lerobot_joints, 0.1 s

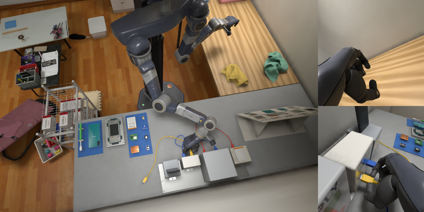R joints 5 53 -41 46 -14 -104 142, 624 -272 45, 39 -23 -89, -44 -90 3, 5, tips 17 32 107, 18 60 108, 7 45 62, -11 43 56, -22 41 51. L joints 69 -8 5 138 -10 -64 9, 158 560 188, 5 50 -87, -9 -86 -50, 16, tips 17 -25 106, 17 -69 108, 7 -43 74, -10 -40 66, -21 -39 59. Torso joints 576. Base. Camera 660 -530 1157, -33 25 -91, 63 78 -1
{"right_j1.pos": 5.0, "right_j2.pos": 52.6, "right_j3.pos": -40.6, "right_j4.pos": 45.6, "right_j5.pos": -13.7, "right_j6.pos": -103.7, "right_j7.pos": 142.0, "right_grip.pos": 5, "right_thumb_x.pos": 17.1, "right_thumb_y.pos": 32.2, "right_thumb_z.pos": 106.8, "right_index_x.pos": 18.5, "right_index_y.pos": 59.6, "right_index_z.pos": 108.2, "right_middle_x.pos": 6.7, "right_middle_y.pos": 45.2, "right_middle_z.pos": 62.3, "right_ring_x.pos": -10.5, "right_ring_y.pos": 42.9, "right_ring_z.pos": 55.5, "right_little_x.pos": -21.8, "right_little_y.pos": 41.5, "right_little_z.pos": 51.1, "left_j1.pos": 69.2, "left_j2.pos": -7.7, "left_j3.pos": 5.0, "left_j4.pos": 137.9, "left_j5.pos": -10.0, "left_j6.pos": -63.9, "left_j7.pos": 9.0, "left_grip.pos": 17, "left_thumb_x.pos": 16.5, "left_thumb_y.pos": -24.8, "left_thumb_z.pos": 106.2, "left_index_x.pos": 16.9, "left_index_y.pos": -69.0, "left_index_z.pos": 107.9, "left_middle_x.pos": 6.6, "left_middle_y.pos": -43.2, "left_middle_z.pos": 74.1, "left_ring_x.pos": -9.8, "left_ring_y.pos": -40.3, "left_ring_z.pos": 66.2, "left_little_x.pos": -21.0, "left_little_y.pos": -39.4, "left_little_z.pos": 59.4, "t1.pos": 575.5, "forward.pos": 0.0, "left.pos": 0.0, "turn_left.pos": 0.0}

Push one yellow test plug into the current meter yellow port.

{"right_j1.pos": 5.0, "right_j2.pos": 52.6, "right_j3.pos": -40.6, "right_j4.pos": 45.5, "right_j5.pos": -13.7, "right_j6.pos": -103.7, "right_j7.pos": 141.9, "right_grip.pos": 0, "right_thumb_x.pos": 19.3, "right_thumb_y.pos": 46.6, "right_thumb_z.pos": 99.2, "right_index_x.pos": 22.0, "right_index_y.pos": 42.4, "right_index_z.pos": 97.2, "right_middle_x.pos": 6.8, "right_middle_y.pos": 44.5, "right_middle_z.pos": 62.8, "right_ring_x.pos": -9.9, "right_ring_y.pos": 43.1, "right_ring_z.pos": 55.2, "right_little_x.pos": -20.9, "right_little_y.pos": 40.6, "right_little_z.pos": 51.6, "left_j1.pos": 69.2, "left_j2.pos": -7.7, "left_j3.pos": 5.1, "left_j4.pos": 138.0, "left_j5.pos": -10.0, "left_j6.pos": -63.9, "left_j7.pos": 9.0, "left_grip.pos": 17, "left_thumb_x.pos": 16.6, "left_thumb_y.pos": -24.6, "left_thumb_z.pos": 107.1, "left_index_x.pos": 16.7, "left_index_y.pos": -69.1, "left_index_z.pos": 107.9, "left_middle_x.pos": 6.6, "left_middle_y.pos": -43.2, "left_middle_z.pos": 74.2, "left_ring_x.pos": -9.8, "left_ring_y.pos": -40.4, "left_ring_z.pos": 65.6, "left_little_x.pos": -21.5, "left_little_y.pos": -39.3, "left_little_z.pos": 58.9, "t1.pos": 575.5, "forward.pos": 0.0, "left.pos": 0.1, "turn_left.pos": 0.0}
